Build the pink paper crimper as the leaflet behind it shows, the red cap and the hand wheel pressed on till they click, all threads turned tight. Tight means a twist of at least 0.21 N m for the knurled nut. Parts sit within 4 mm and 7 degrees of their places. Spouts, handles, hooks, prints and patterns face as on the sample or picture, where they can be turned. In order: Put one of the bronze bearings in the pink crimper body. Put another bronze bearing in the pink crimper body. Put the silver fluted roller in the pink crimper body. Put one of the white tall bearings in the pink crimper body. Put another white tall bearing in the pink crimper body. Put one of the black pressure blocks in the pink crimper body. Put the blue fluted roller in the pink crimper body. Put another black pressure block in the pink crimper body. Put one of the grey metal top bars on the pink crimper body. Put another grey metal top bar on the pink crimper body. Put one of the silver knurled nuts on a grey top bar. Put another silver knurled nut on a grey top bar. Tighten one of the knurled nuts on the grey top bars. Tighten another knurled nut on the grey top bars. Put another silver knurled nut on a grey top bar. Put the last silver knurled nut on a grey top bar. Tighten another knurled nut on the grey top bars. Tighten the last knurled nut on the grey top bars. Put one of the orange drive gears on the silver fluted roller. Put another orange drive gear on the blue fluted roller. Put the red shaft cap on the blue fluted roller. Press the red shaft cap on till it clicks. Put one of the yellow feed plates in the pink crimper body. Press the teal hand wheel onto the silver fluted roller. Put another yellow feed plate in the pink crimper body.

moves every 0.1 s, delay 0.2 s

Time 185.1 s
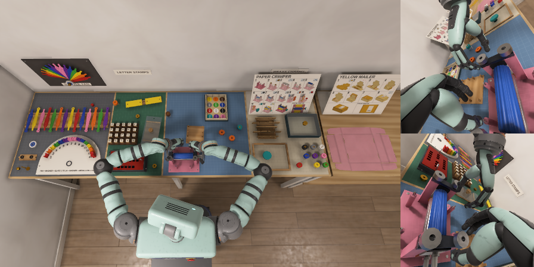C568 R492819352500600500421500561038t512513605i520564605m505564605e577775307 L465819355499600501422500438035t512483604i520436606m505436605e378769311

L485499512t493507501
L492499520t489505500
L506500523t488498499
L519500519t492492499
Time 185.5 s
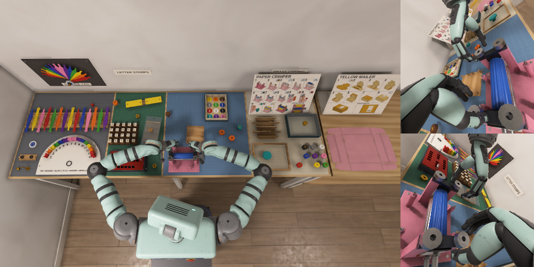C568 R492819352500600500421500561037t513514605i520564605m505564605e577775307 L457819355500600500422500438041t520490605i520436606m505436605e373769308

L524499499t497493499
L521497480t502496500
L502497474t504499501
L483498479
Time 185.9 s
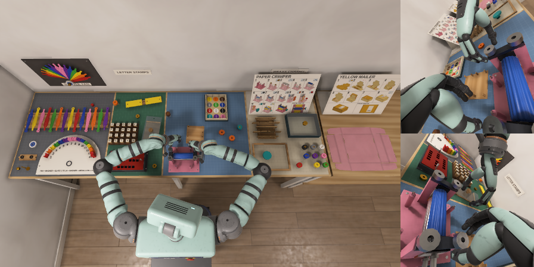C568 R492819353500600500421500561037t513514605i520564605m505564605e577775307 L463820361500600500422499438038t508487604i520436606m505436605e380770312

L473499488
L471500496t499507500
L480500500t495507500
R499499500
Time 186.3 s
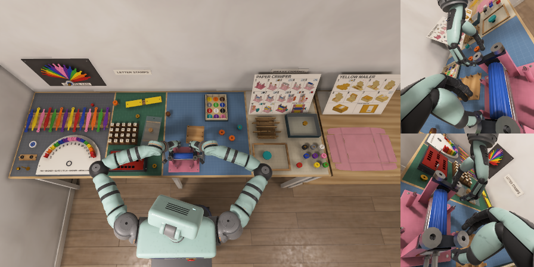C568 R493819352500600500421500561037t513514605i520564605m505564605e577775307 L460819352500600501422500438032t517481605i520436606m505436605e374769308

Lt499500500
hold
hold
Lt500499500
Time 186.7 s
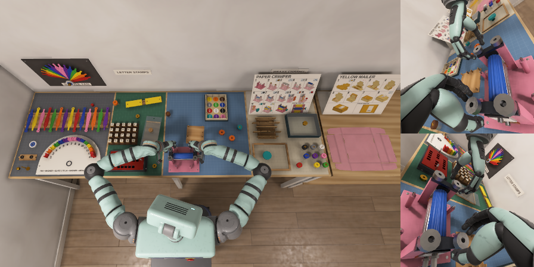C568 R492819352500600500421500561037t513514605i520564605m505564605e577775307 L454820353500600500422500438038t512487605i520436606m505436605e370769306

R497499501
R494499504
R490499502
R485499496
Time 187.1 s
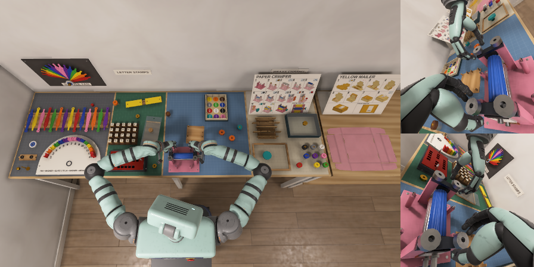C568 R492819353500600500421500561037t513514605i520564605m505564605e577775307 L455819352500600500422500438037t513486605i520436606m505436605e370769306

R479499498t501504500 L502499501
R475499508t502507500 L504499504
R484499519t501510500 L503499509
R504499526t499510499 L499500517
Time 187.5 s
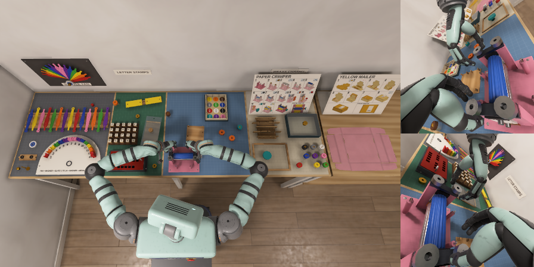C568 R486819353500600500421500561044t513507605i520564605m505564605e572775310 L455819353500600500422500438037t513486605i520436606m505436605e371769306

R520499517t499503500 L505499522
R526499497t499499500 L518498523t500496500
R520498482 L527498508t500498500
R508498477t500496500 L528498483t500499500
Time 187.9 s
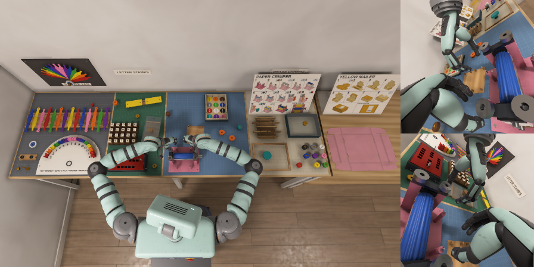C568 R485819362501600500421501561034t514517604i520564605m505564605e569776312 L456820360500600500422500438038t513487605i520436606m505436605e375770309

R495498478t502494500 L514498470
R484498482t505496501 L489498472e484495491
R474498493t507499501 L474498483
R469499508t507504500 L473499497
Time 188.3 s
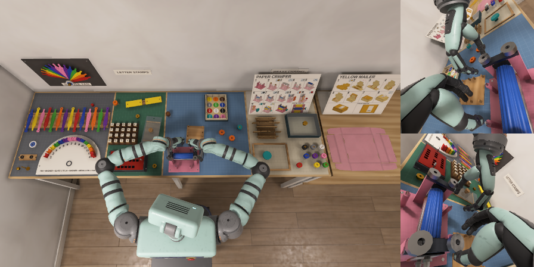C568 R491819354500600500421500561038t508513604i520564605m505564605e575775308 L467820357499600500422500438036t513485605i520436606m505436605e380770312

R481500522t504507500 L480500511t498502500
R505500531t500504500 L488500520
R523499521t498502500 L501500524t493498499
R530499496 L518499524t495495499
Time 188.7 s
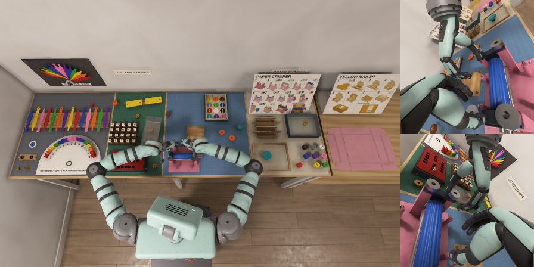C568 R481819357501600500421501561039t515513605i520564605m505564605e567776313 L457819354500600500422500438039t518488605i520436606m505436605e373769308

R523498479 L527497509t499497500
R508497475t499500500 L529497484t501499500
R493498477t501499500 L514498471
R483498483 L489498472
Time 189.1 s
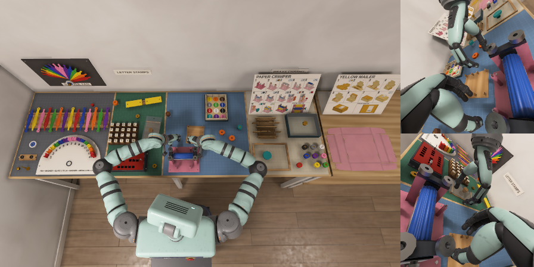C568 R491820359500600500421500561036t512516605i520564605m505564605e574776309 L462820363500600500422499438037t511486604i520436606m505436605e380770312

R474498494t504502500 L474499484
R469499509t505505500 L473500498
R481499523t503507500 L479500511
R505499531t500503500 L487499520t495502500
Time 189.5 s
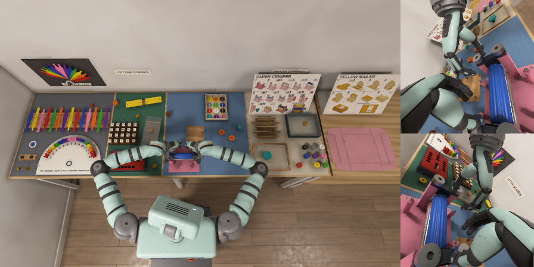C568 R486819352500600500421500561042t512509605i520564605m505564605e572776310 L462820352500600501422500438036t514484604i520436606m505436605e375769309

R522499520 L502499524t493498500
R530499496t498500500 L519499524t496496500
R524499479t499499500 L527498509t500498500
R508498475 L528497484
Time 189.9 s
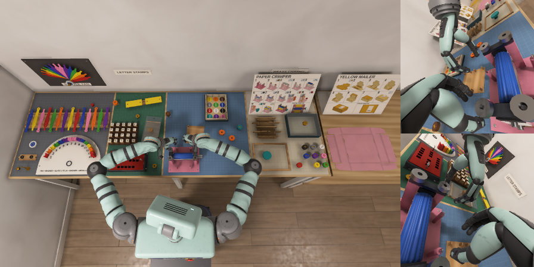C568 R483819362501600499421501561036t514515605i520564605m505564605e568776312 L455820358500600500422500438040t513488605i520436606m505436605e375769309

R493498478 L513497471
R482497483 L489498472
R474498494t504502500 L475499484
R470499509t504505500 L473500498
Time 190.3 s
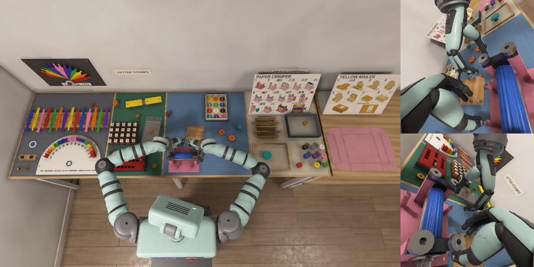C568 R491820354500600500421500561039t510512605i520564605m505564605e575776308 L466820357499600500422500438037t512486605i520436606m505436605e380769312

R482499523t502507499 L479500510
R505499531t500503500 L487499520
R522499520t499500500 L502499524t494497500
R529499496 L518499524t495495500
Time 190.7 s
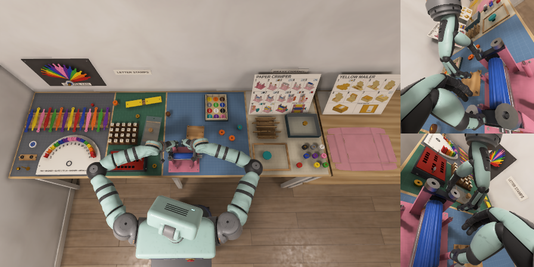C568 R481819357501600500421501561037t514514605i520564605m505564605e567776313 L457820354500600500422500438040t517488605i520436606m505436605e373769308

R525498478 L527498509t499497500e524499514
R514498471 L528497484t501499500
R505498475 L513497471
R500498487 L489498472
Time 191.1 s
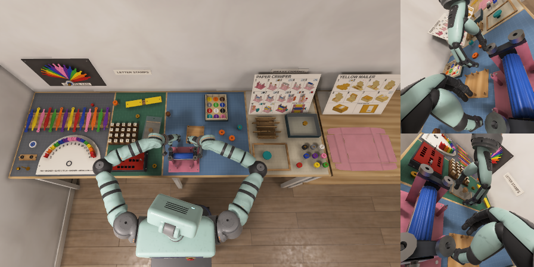C568 R491820359500600500421500561036t512515604i520564605m505564605e574776309 L462820363500600500422499438036t511485605i520436606m505436605e380769312

L473500482
L469500494t500501500
L476499501
L488498502
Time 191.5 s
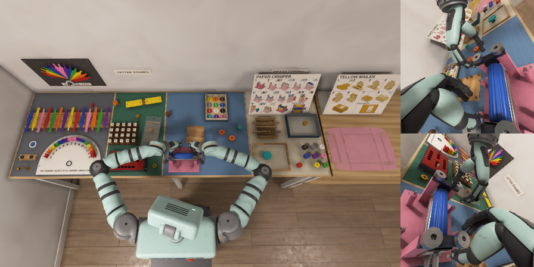C568 R493820352500600500421500561037t513515605i520564605m505564605e577775306 L463820353500600501422500438035t514484605i520436606m505436605e375768309

hold
hold
hold
R499499499500492500500 L500500499500492500500
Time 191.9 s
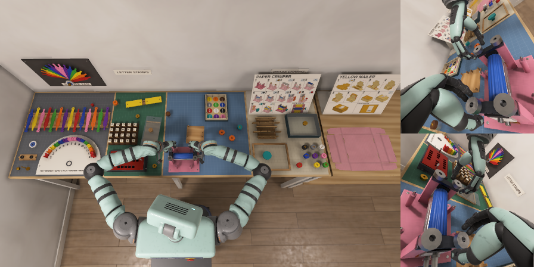C568 R492820352500600500421500561037t513515605i520564605m505564605e577775306 L454820353500600500422500438036t513485605i520436606m505436605e370767306

R499501499500482500500 L499501499500482500500
R500501498500468500500 L500501499500469500500
R501499499500454500500 L500500498500458500500
R501498500500448500500 L501498498500453500500
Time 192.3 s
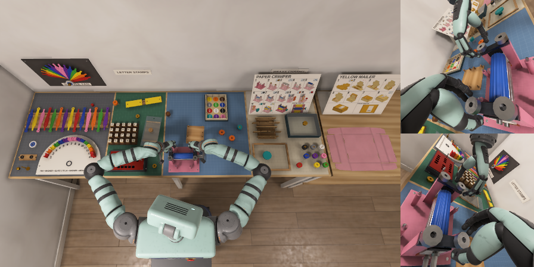C568 R492820352500600500413500550037t513515605i520564605m505564605e577776307 L454820353500600500431500428036t513485605i520436606m505436605e371767306

R501499499500446500500 L501498499501455500500
R500498498500446500500 L500498499501472501500
R499498499500447500500t500503500i500497500m500497500
R499498499500447500500t500508500i500491500m500491500
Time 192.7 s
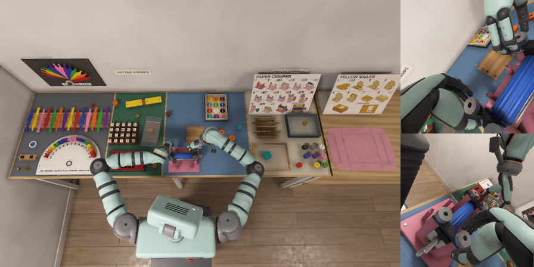C568 R493821352501600500403501477037t513515605i520564605m505564605e568781312 L455821353500600500490500401036t513485605i520436606m505436605e380763312

R499498498500450499500i500493500m500493500 L498499499500497500500t500496500i500504500m500503500
R499498499501469499500t501511498i499495499m500495498 L499499499500479500500t500491500i500509500m500509500
R501498499501490499500t502522493i499490497m500490496 L501499498500464500500t500495500i500505500m500505500
Rt503533485i498483494m500485493 L503498498500475500500t501488497i499506498m500506498
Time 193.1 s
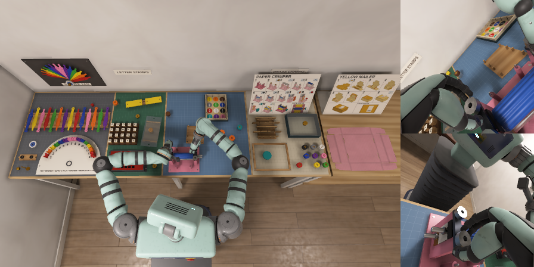C568 R492820352499600499448499414025t513520605i520558606m505558606e549778319 L454821353500600500500500400035t513485605i520437606m505437605e382762313

R502498498500504499500t503534483i498483494m499485493 Lt503477492i498510497m499509496
R500498498500518499500t504535482i497482493m499482492 Lt505465484i498516494m499515493
R500498498500533499500m499481492 L499497500501504500500t506465483i498516494
R500498498500539500500t505535482 L500497500500522500500t506464482i498518493m500514494
